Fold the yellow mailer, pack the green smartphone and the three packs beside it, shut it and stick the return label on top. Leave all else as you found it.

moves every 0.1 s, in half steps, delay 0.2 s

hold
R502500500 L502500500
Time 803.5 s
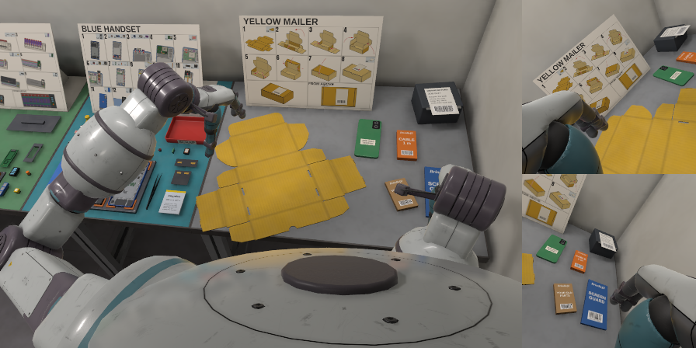C553 R580696369500600500548500588119t521486652i530630654m506630655e534727283 L460685429500600500452500412119t521513652i530370654m506370654e366675339

hold
R504500498 L504500500 B500502501
R506500496 L508500497 B500503501
R508500495 L508500497 B500503501
R510500495 L510500497 B500504501
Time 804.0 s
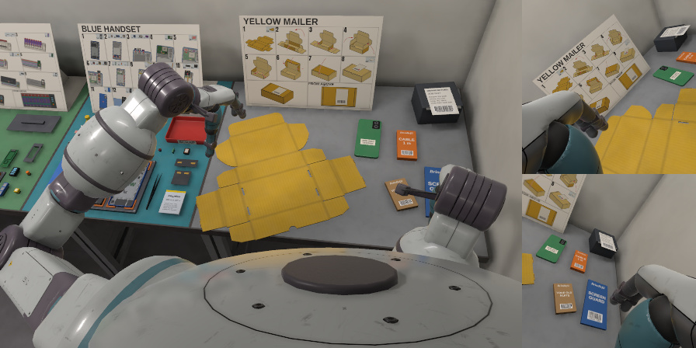C553 R580696368500600500548500588119t521486652i530630654m506630655e533727283 L460685429500600500453500412119t521513652i530370654m506370654e365675340

R514500495500502500500 L514500497500502500500 B499505502
R513500493 L516500497 B499505502
R513500493 L516500495 B500506502
R517500490 L518500494 B500507502
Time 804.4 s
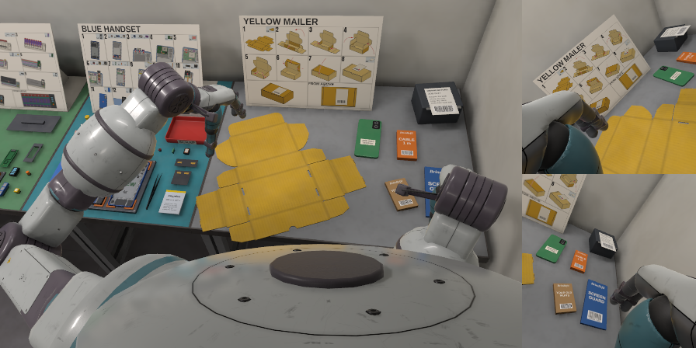C553 R580696368500600500548500588119t521486652i530630654m506630655e533728284 L460685428500600500452500412119t521513652i530370654m506370654e364675341

R519500492 L522502496 B500508503
R519500490500502500500 L524500496500502500500 B499508503
R521500488 L524500494 B499509503
R523500486 L525500492 B499510503
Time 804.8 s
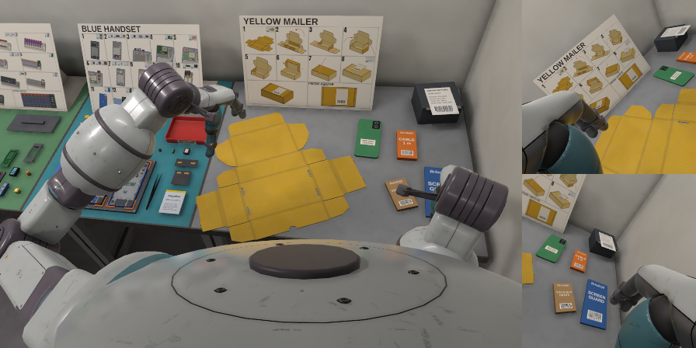C553 R580695369500600500548500588119t521486652i530630654m506630655e531728285 L461685428500600500453500412119t521513652i530370654m506370654e362675344

R525500488 L529498491500502500500 B500511503
R527500488500502500500 L532500493 B500511504
R529500487 L532502493500502500500 B499511504
R529500485500502500500 L531500491 B499512504
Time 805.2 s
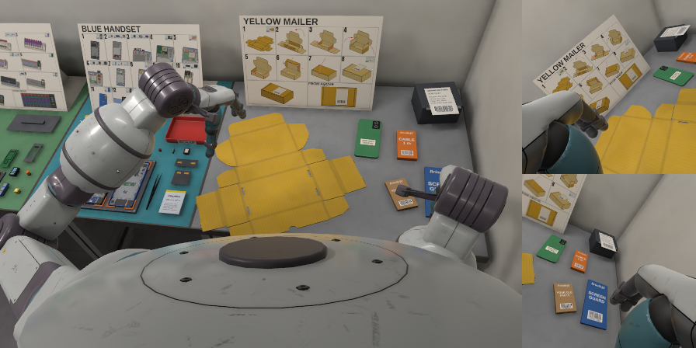C553 R580696368500600500548500588119t521486652i530630654m506630655e530729287 L461684428500600500452500412119t521513652i530370654m506370654e360676348

R531500481 L533498489500502498500 B499513504
R531500481500502500500 L535500491 B499513505
R533502483 L538502493500502500500 B499513505
R535502483498502500500 L539500491 B499514505
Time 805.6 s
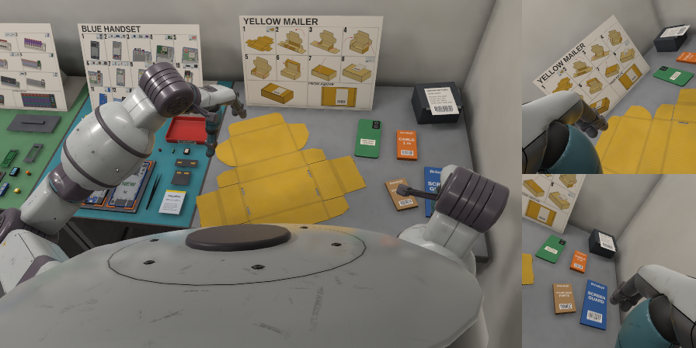C553 R580695368500600500548500588119t521486652i530630654m506630655e528729289 L461685428500600500452500412119t521513652i530370654m506370654e358679352

R537502483 L541500488500502500500 B499515505
R536500481500502500500 L541500488500504500500 B499515505
R536498481 L541500490 B499515505
R538498481500504498500 L543500488 B499516505
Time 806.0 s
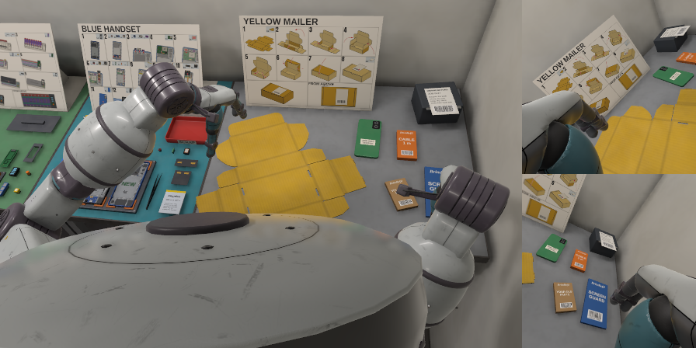C553 R580696368500600500548501588119t521486652i530630654m506630655e526729292 L461685428500600500452500412119t521513652i530370654m506370654e357681358

R540500480 L545500488500502500500 B499516506
R540500478500502500500 L545500488 B499516506
R540500478500502500500 L545500488500502500500 B499517506
R540502478500502500500 L545500488500504500500 B499517505
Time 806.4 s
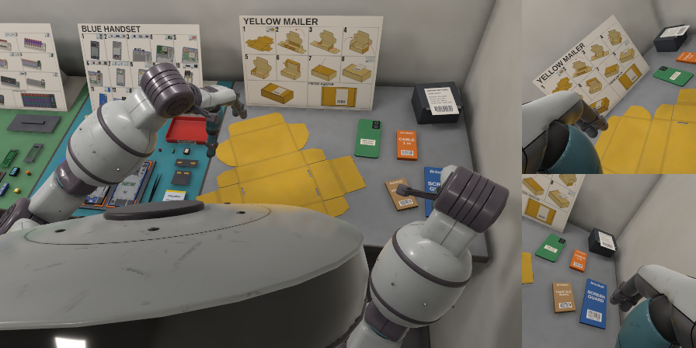C553 R580695368500600500548500588119t521486652i530630654m506630655e524730295 L461685428500600500453500412119t521513652i530370654m506370654e356685363

R540502478500502500500 L545500488 B499517506
R542500478500502500500 L547500488500502500500 B499517506
R542500478500504500500 L547498488500502500500 B499517506
R542500478 L547500486 B499517506
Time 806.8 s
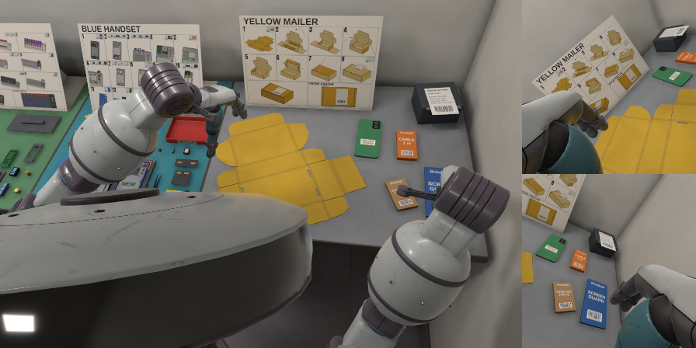C553 R580696368500600500548500588119t521486652i530630654m506630655e522730297 L461685428500600500453500412119t521513652i530370654m506370654e356688369

R542500478500502500500 L547500488500502500500 B499518506
R542500478 L547500488500504500500 B499518506
R540500478500502500500e520498498 L547500488 B499517506
R542500478500504500500e520498498 L547500488500502498500 B499517506
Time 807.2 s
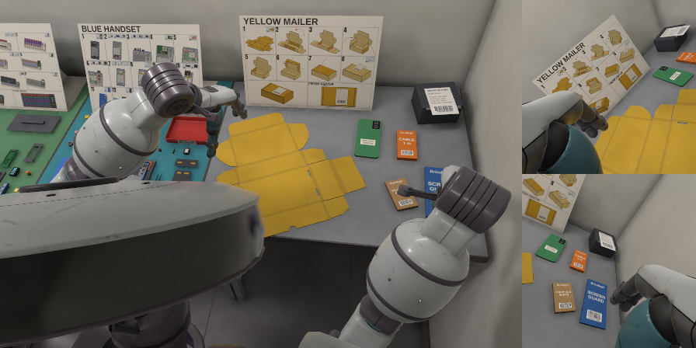C553 R580696368500600500548500588119t521486652i530630654m506630655e519730300 L461685428500600500453500412119t521513652i530370654m506370654e356691374

R542500478e524498496 L547500488500502498500 B499517506
R542500478500502498500e526500496 L545500488500504500500 B499517505
R540500478500502498500e526500496 L545498488 B499517505
R540502478500504500500e526498494 L545500488500502500500 B499517506
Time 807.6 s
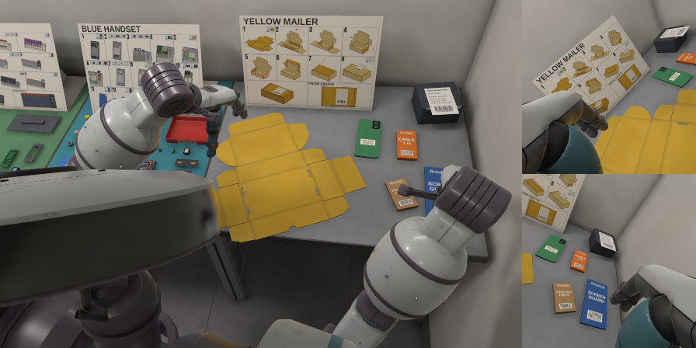C553 R581696368500600500548500588119t521486652i530630654m506630655e517730303 L461685428500600500453500412119t521513652i530370654m506370654e356693378

R540500480e524496494 L545500488500502500500 B499516506
R538500481e524496494 L545500488 B499516506
R538502479498502500500e524498494 L543500488500502500500 B499516505
R538502481 L541500488 B499515505
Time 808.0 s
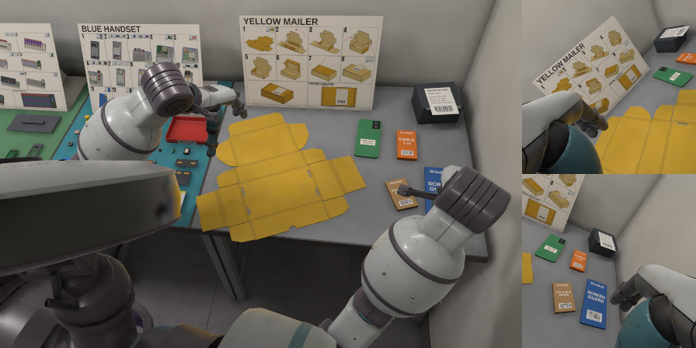C553 R581695368500600500548500588119t521486652i530630654m506630655e514729305 L461685428500600500452500412119t521513652i530370654m506370654e356694382

R537498483500502500500 L539500491500502500500 B499515505
R536500481 L541502488500504500500 B499515505
R534500481500502498500 L539498491 B499514505
R533500483500504498500 L537498491 B499513505
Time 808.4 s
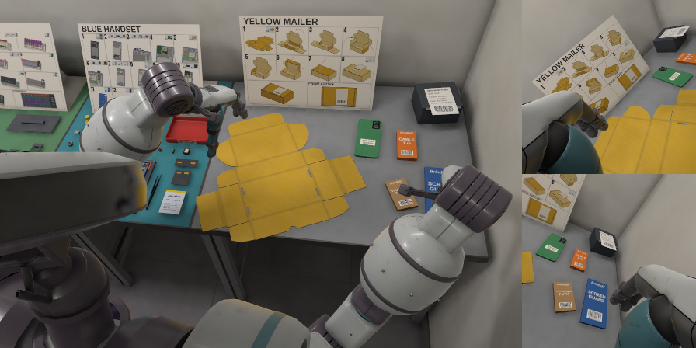C553 R581696368500600500548501588119t521486652i530630654m506630655e513728307 L461685428500600500453500412119t521513652i530370654m506370654e356695385

R533500483 L535500491500502500500 B499513505
R531500483 L535502489 B499513504
R529500485500502500500 L533500491 B500512504
R527500486 L531498491500502500500 B500511504
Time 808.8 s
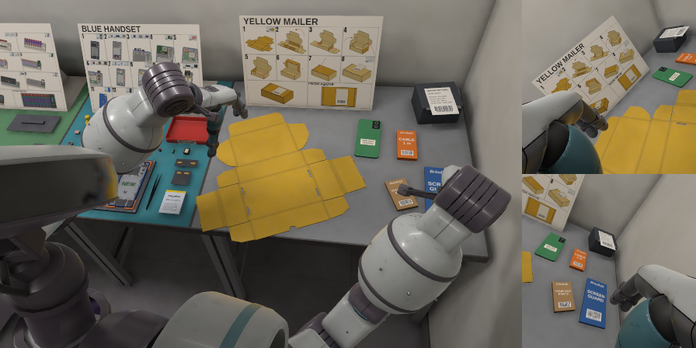C553 R581696368500600500548500588119t521486652i530630654m506630655e511728308 L461685428500600500452500412119t521513652i530370654m506370654e356696388

R527500488 L530500493 B499511504
R525500488500502500500 L530502493500502500500 B499511503
R523500486 L525500492e517496507 B499510503
R521500488 L521498492e515496507 B500509503
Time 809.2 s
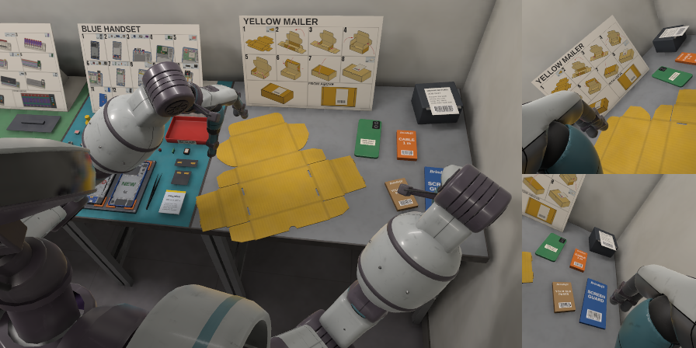C553 R581696368500600499548500588119t521486652i530630654m506630655e510727310 L462685428500600500453499412119t521513652i530370654m506370654e356696389

R521500490 L524500494502502500500 B500508503
R521502490500502500500e508498503 L524502496 B500507503
R517502490 L520500496 B499507502
R513500493 L516500495 B499506502
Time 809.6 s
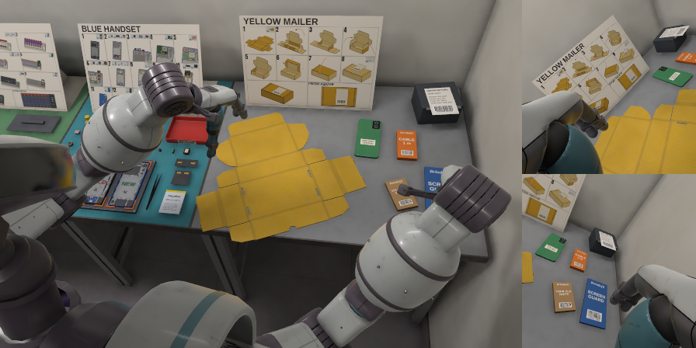C553 R581695368500600500548500588119t521486652i530630654m506630655e508727311 L462685428500600500452500412119t521513652i530370654m506370654e356696391

R511498493 L514498495 B500506502
R511500493 L512500497500502500500 B500505502
R510502497 L510502499 B500504501
R508502497 L510500497 B500503501
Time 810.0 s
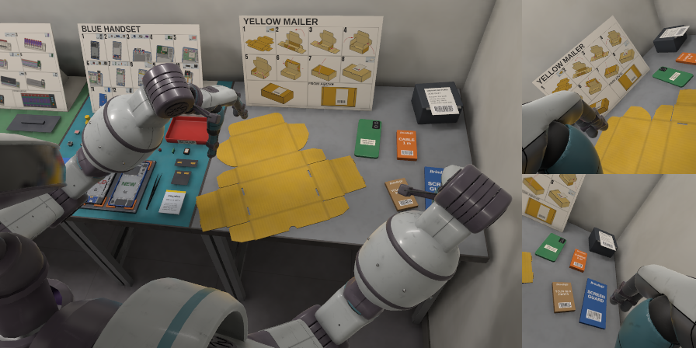C553 R581695368500600500548500588119t521486652i530630654m506630655e507726312 L461684428500600501453501412119t521513652i530370654m506370654e355696392

R508500495 L508498497
B500501501
L502500500
R500500500
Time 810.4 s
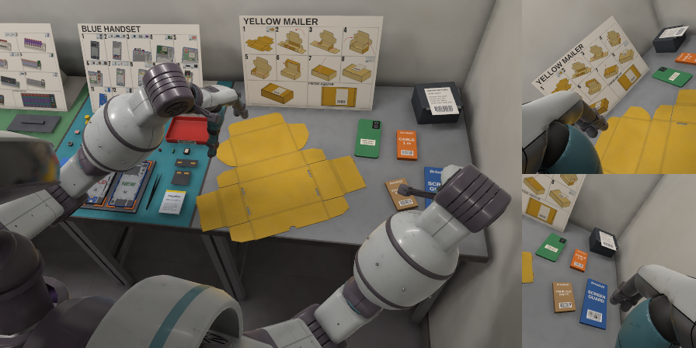C553 R581696368500600500548500588119t521486652i530630654m506630655e507726312 L462685428500600500452500412119t521513652i530370654m506370654e355696392

L500500500
hold
hold
R483508515500484500500e508504479 L496510500502506498500t500498501i500502501m500502500
R467516531500470500500e519508460 L490520501502512498500t500495501i500505501m500506500
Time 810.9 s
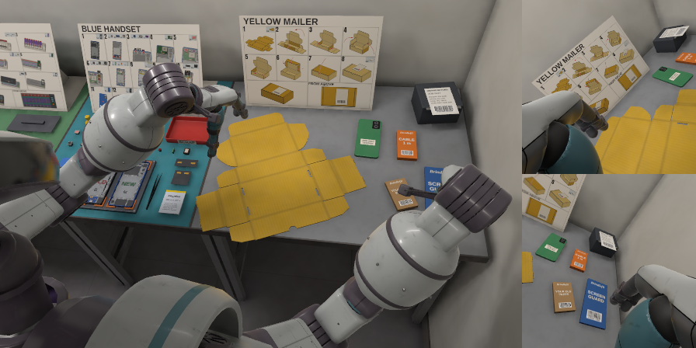C553 R581696368500600500548500588119t521486652i530630654m506630655e507726312 L462685428500600500452500412119t521513652i530370654m506370654e355696392

R459520534500464500500e524508456 L486524501502512496500t500492501i500508501m500509500
R459518536502462502500e526506458 L488522501502512496500t500490501i500509500m500510500
R461518535502462502500e529502459 L488522501504514496500t500490500i500510500m500510500
R463518535502464502500e533498461 L490522501504514496500t500490500i500510500m500511500
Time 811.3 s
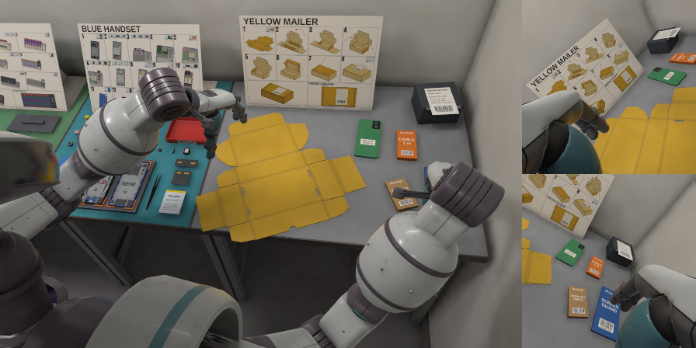C553 R574699374501600499527501596119t521486652i530630654m506630655e512728303 L460689428502600502446503416109t522507653i530378655m506377654e348698389

R461520535502464502500e535496463 L488524501502514496500t500490500i500510500m500511500
R459520536502462502500e535492465 L488524501502514496500t500489500i500510500m500511500
R459520536502462502500e537488469 L488522501502512496500t500489500i500511500m500511500
R461518537502464502500e542484474 L488520501504512496500t500490500i500511500m500511500
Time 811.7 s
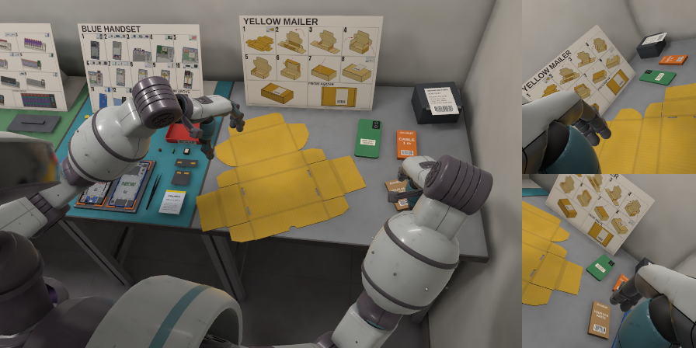C553 R566703382501600499500501600119t521486652i530630654m506630655e520727295 L457694429505600504437506422082t522494653i530391655m506391654e341700385

R461520535500464502500e544482478 L488524501502514496500t500490500i500511500m500511500
R459520536502462502500e545480482 L488522503502514496500t500491500i500511500m500511500
R459518536502464504500e543476486 L488524503502512496500t500491500i500511500m500511500
R461518535502464504500e543474492 L488524501504512496500t500491500i500511500m500511500
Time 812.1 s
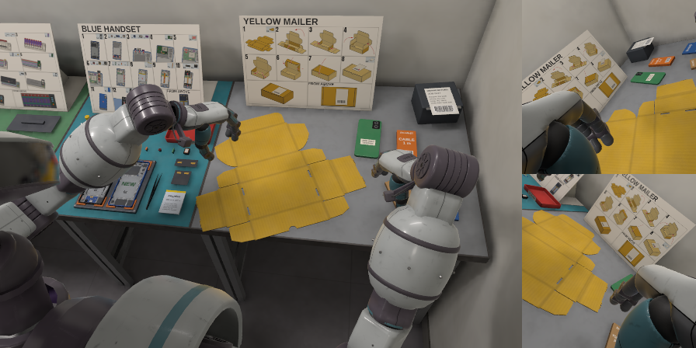C553 R557707390501600499472501596119t521486652i530630654m506630655e530723290 L455698429508600505430509429056t522481653i530405655m506405654e333701382

R461518537502462502500e546470498 L488522501504514496500t500490500i500506500m500505500
R461520537500462502500e541470507 L488526501502514496500t500490500i500506500m500505500
R461518537502464502500e526478522 L488522503502512496500t500498499i500504499
R459518536502464502500e507488534 L488522503502512496500t501488496i500512497m500508498
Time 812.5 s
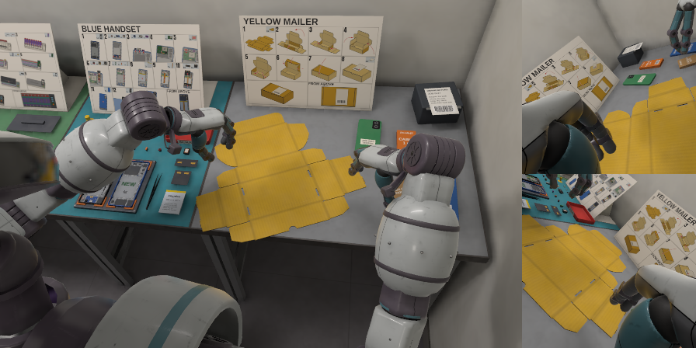C553 R548711398501600499446501584119t521486652i530630654m506630655e540716290 L452704429511599506423512437033t522470654i530417655m506416655e326701378

R459518536500464502500e501490540 L488524501502514496500t500499500i500501500m500502500
R461514537502464502500e515478537 L488520503504514496500t500495499i500502499m500501499
R461518535500464502500e525470532 L488524501502512496500t501488497i500507498m500503499
R461518535500464502500e513474539 L488524501502512496500t499502501i500497501m500499501
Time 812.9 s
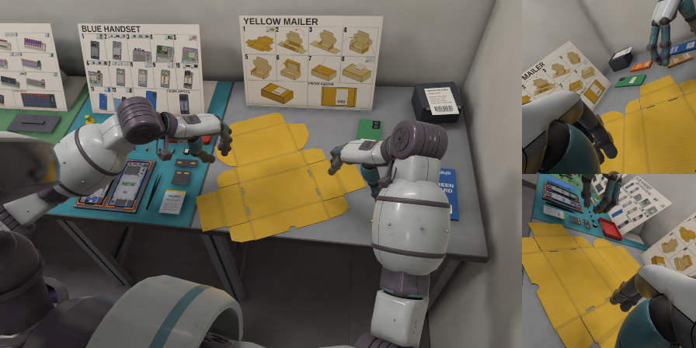C553 R540715406501600500425501567119t521486652i530630654m506630655e542712297 L450708430514599507418516445020t522463652i530423654m506421654e321701375

R461518537502464502500e500482548 L488522501502514496500t500500501i500499501m500500501
R459520538502464500500e504478548 L488524501502514496500t499508503i500493502m500497501
R459518536500464500500e512470547 L488524501502514496500
R463516535500464500500e506470552 L488522501502514496500
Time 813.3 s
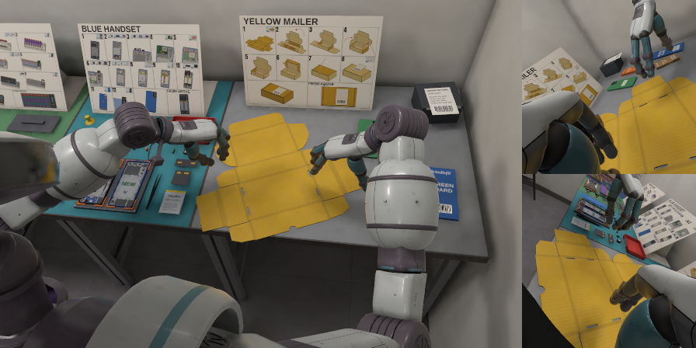C553 R531719414500600500410500544119t521486652i530630654m506630655e544707307 L448713430517598507413519454018t522460652i530423654m506421654e315700372

R463518533500464500500e502470552 L488524501502512496500
R461518535500464502500e503468554 L488522503502512496500
R461516535500464502500e495470557 L488522503504514496500
R459518536500464500500e489470559 L488524501502514496500
